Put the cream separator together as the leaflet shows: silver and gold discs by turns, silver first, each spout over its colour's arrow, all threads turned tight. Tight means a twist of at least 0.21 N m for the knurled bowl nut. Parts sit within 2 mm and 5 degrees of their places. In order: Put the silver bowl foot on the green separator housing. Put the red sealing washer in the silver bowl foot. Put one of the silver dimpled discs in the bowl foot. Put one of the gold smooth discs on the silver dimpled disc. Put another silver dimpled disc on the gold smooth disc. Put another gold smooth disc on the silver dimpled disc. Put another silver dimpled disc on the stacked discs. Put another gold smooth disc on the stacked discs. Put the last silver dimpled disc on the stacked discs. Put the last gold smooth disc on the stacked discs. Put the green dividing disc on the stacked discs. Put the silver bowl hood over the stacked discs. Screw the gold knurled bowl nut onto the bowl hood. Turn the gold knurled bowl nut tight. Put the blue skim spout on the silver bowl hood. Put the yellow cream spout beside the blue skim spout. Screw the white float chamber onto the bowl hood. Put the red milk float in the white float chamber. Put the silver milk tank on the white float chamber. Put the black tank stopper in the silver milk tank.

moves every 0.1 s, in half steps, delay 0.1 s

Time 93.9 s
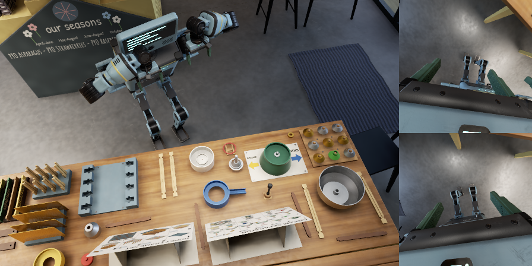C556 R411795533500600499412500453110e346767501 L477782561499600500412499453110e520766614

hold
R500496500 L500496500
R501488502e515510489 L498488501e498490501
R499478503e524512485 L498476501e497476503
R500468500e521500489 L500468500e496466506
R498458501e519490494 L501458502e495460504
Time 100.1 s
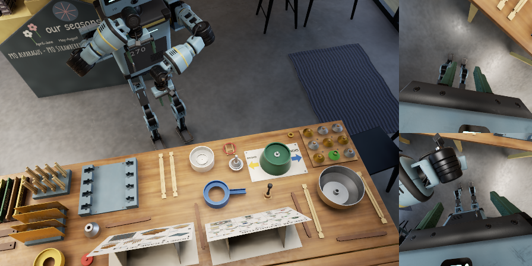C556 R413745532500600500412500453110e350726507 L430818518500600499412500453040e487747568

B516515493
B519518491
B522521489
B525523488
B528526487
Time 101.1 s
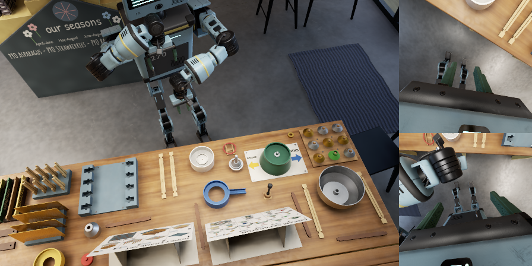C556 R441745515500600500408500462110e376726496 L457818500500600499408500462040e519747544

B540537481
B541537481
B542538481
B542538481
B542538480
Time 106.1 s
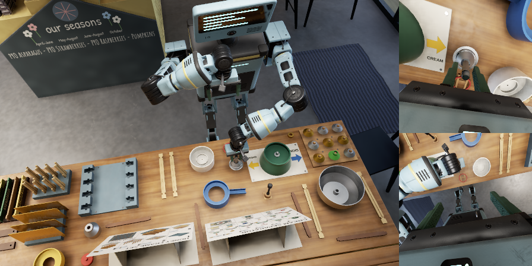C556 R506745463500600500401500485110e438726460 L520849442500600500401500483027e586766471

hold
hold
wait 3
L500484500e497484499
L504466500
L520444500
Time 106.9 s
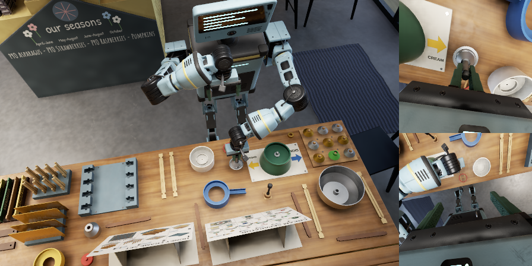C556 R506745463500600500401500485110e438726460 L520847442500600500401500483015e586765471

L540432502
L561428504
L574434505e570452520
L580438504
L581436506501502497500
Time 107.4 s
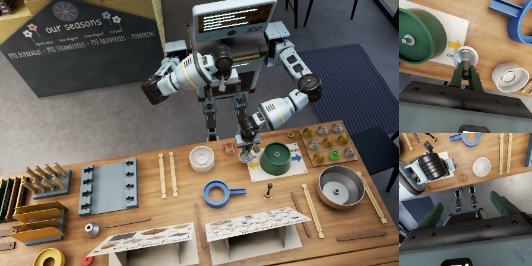C556 R506745463500600500401500485110e437726460 L537828444499600500401499483015e604751476

L581440506
L585446505
L592460506e574476546
L595476509e574482551
L591494509e566496548
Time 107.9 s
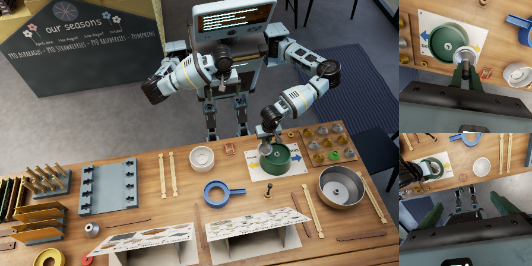C556 R506745463500600500401500485110e437726460 L558816446500600500401500484015e620745485

L579508507e558508543
L551516502e533510525
L522522499
L504516498
hold
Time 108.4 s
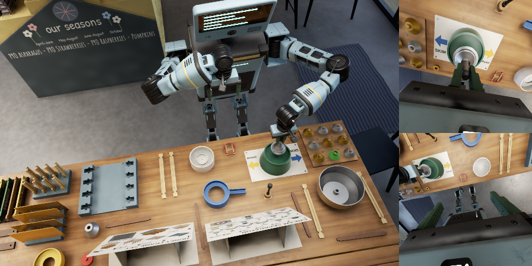C556 R506745463500600500401500485110e437726460 L573820447500600501401500484015e632746494

hold
hold
L500502500498500501500
L500506500
L501508497
L501510497
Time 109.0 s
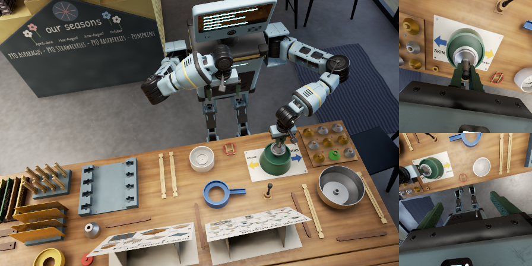C556 R506745463500600500401500485110e437726460 L573821447500600500401500484015e632747493

L500510500
L500510500
L500510500
L500510500
L500510500
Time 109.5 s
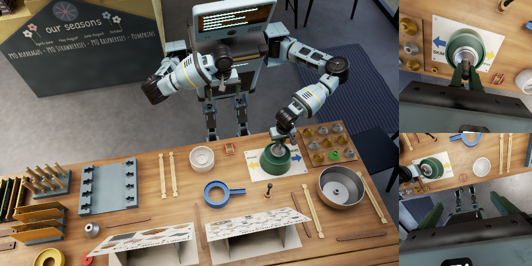C556 R506745463500600500401500485110e437726460 L573824447500600500401500484015e632749493

L500498500
hold
hold
hold
hold
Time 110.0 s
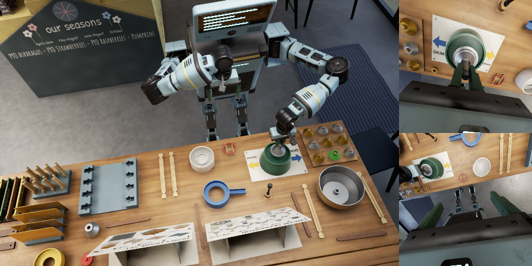C556 R506745463500600500401500485110e437726460 L573824447500600500401500484015e632749493

hold
hold
L500500500500504500500
L500502500500510500500
L500504500500516500500
L500504500500516500500
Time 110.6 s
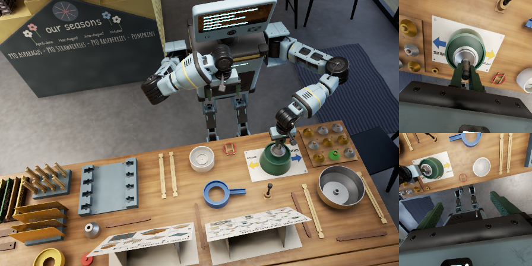C556 R506745463500600500401500485110e437726460 L573824447500600500401500488015e632749493

L500498500500498500500
hold
hold
hold
hold
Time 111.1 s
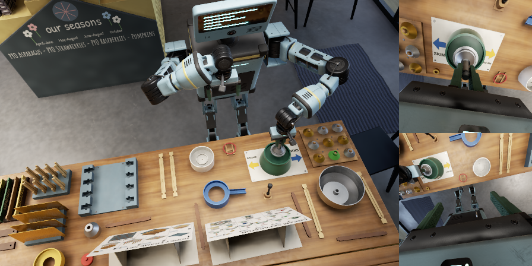C556 R506745463500600500401500485110e437726460 L573824447500600500401500489015e632749493

L500498500500488500500
L500500500500476500500
L500498500500482500500
L500498500
hold
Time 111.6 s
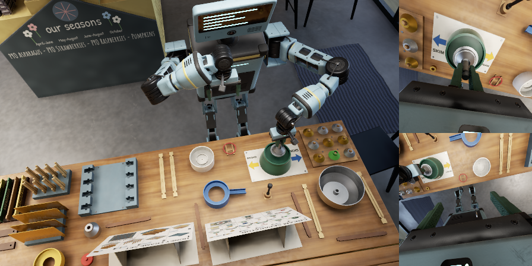C556 R506745463500600500401500485110e437726460 L573824447500600500402500478015e632749493

hold
L500500500
L500504500
L500506500
L500510500
L500498500
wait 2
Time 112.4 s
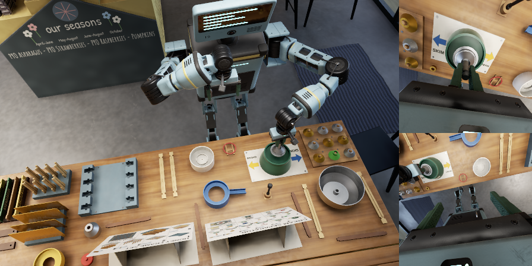C556 R506745462500600500401500485110e437726460 L573824447500600500402500478015e632750493

hold
hold
hold
hold
L500502500500504500500
L500504500500512500500
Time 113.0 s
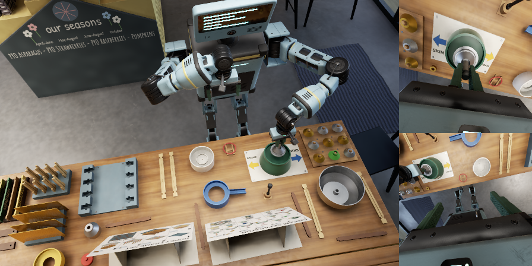C556 R506745463500600500401500485110e437726460 L573824447500600500402500479015e632750493

L500504500500516500500
L500498500500496500500
hold
hold
hold
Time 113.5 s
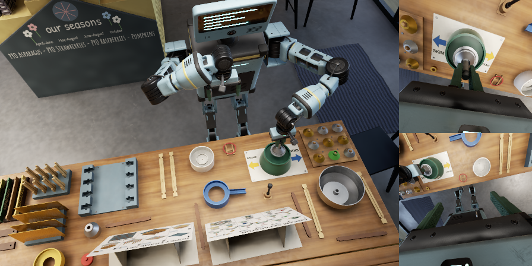C556 R506745462500600500401500485110e437726460 L573824447500600500402500480015e632750493

hold
L500500500500488500500
L500500500500476500500
L500498500500482500500
hold
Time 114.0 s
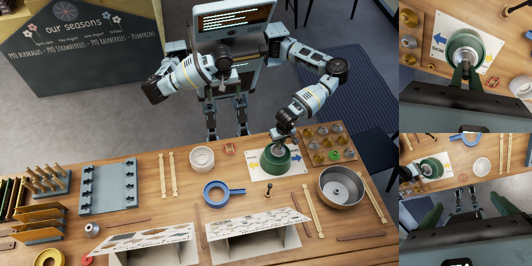C556 R506745463500600500401500485110e437726460 L573824447500600500405500470015e632750493

hold
hold
L500502500
L500506500
L500508500
L500508500
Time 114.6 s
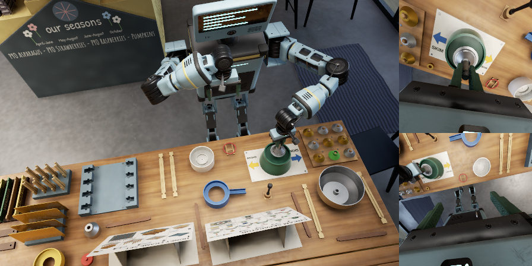C556 R506745463500600500401500485110e437726460 L573825447500600500405500469015e632750493

L500508500
L500506500
L500506500
L498506501
hold
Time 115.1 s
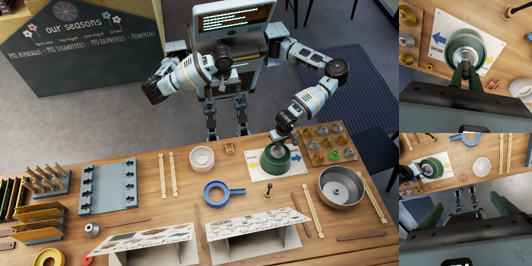C556 R506745463500600500401500485110e437726460 L573828447500600500405500469015e632752492

L500500500
hold
hold
L500500500500500500516
hold
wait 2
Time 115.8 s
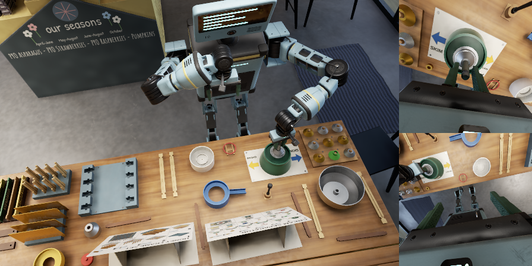C556 R506745463500600500401500485110e437726460 L573828447500600500405500469031e632752492

L500492500
L500476500
L494458507500500500504e500472504
L486444517
L469462535500502500516
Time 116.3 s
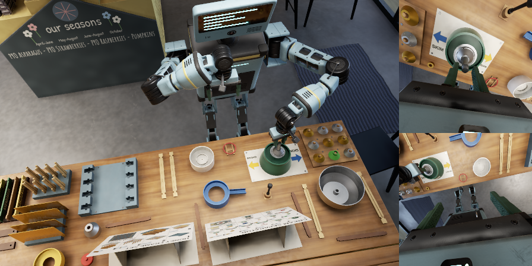C556 R506745463500600500401500485110e437726460 L571819448500600500405500469031e632747493

L451506554500504500500
L442542562500506500526
L438552564500506500500
L436552558500506500511e462518467
L431554552501506502500e448522461
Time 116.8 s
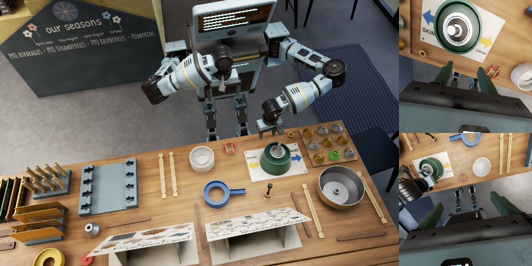C556 R506745463500600500401500485110e438726460 L556828464500600499403500474068e625750487

L425556543501506502507e438530457
L421556534500506500500
L418556522500506500505
L414554513501506502500
L413554505501504502506
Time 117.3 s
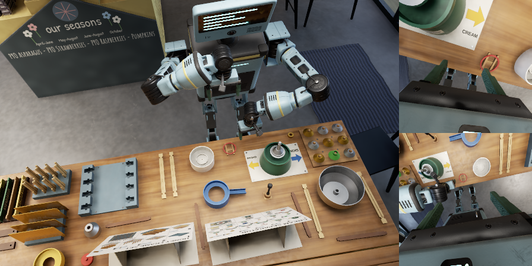C556 R506745463500600500401500485110e438726460 L536842471500600500402500479080e610758478

L412552499500504500500e409540476
L418554496500506500504e412538483
L427556497e424542491
L450552500501504502500
L476540500
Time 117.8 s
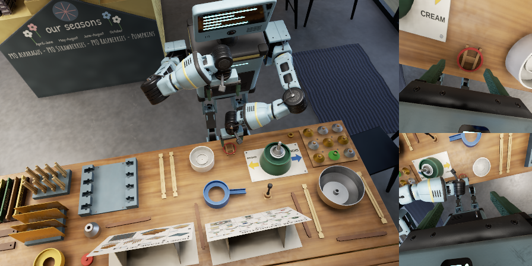C556 R505745463500600500401500485110e437726460 L513858471500600501401500483090e584772472

L493526499498500501500
hold
hold
hold
L503510497
L504522494
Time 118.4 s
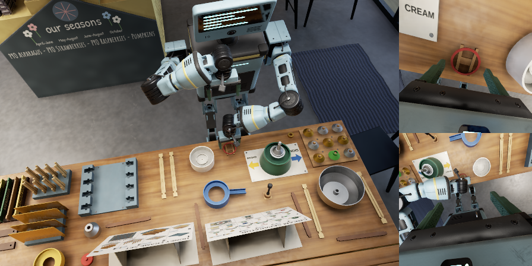C556 R506745463500600500401500485110e437726460 L512862470500600500401500483090e583775472

L502526495
L499520498
L500512500
L500504500
hold
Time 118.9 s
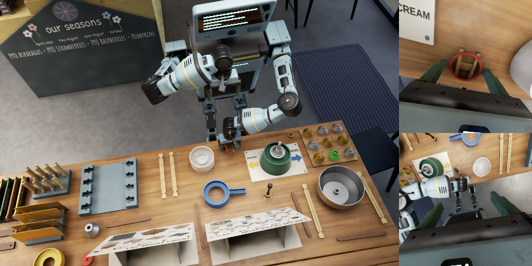C556 R506745463500600500401500485110e437726460 L513867470500600500401500483090e582778472

L500500500500500500481
hold
hold
hold
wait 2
L502484499
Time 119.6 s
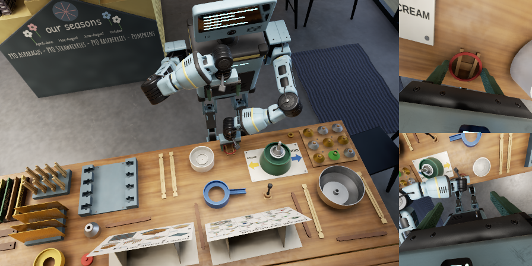C556 R506745463500600500401500485110e437726460 L513867470500600500401500483074e582778472

L506464498
L518442492e524454494
L533428486
L550422479
L563424475
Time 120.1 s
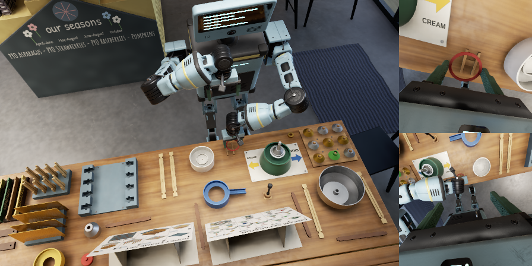C556 R505745463500600500401500485110e437726460 L520851467500600500401500483074e591767472

L569424472
L567424473e567444519
L567426473e562444523
L567426473
L567424473
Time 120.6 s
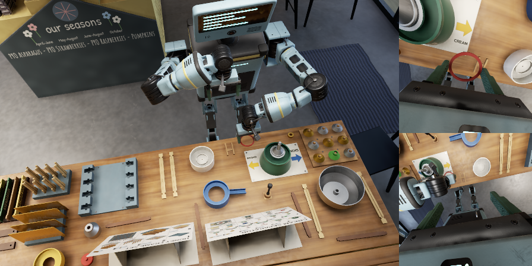C556 R506745463500600500401500485110e437726460 L538830460500600500401500483074e610752478

L568426471
L572432471
L578442469
L587460465499500498500
L591484463e546496537
